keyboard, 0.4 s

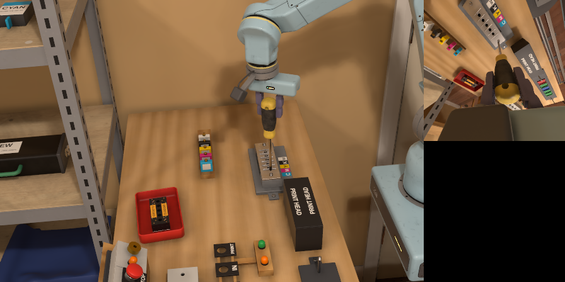R 69 675 1081, 0 100 1, 92 0 -39, 31. Base. Camera 1755, -4 57 82, 100 7 0

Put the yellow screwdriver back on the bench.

> a34 r13 w46 q24 x9
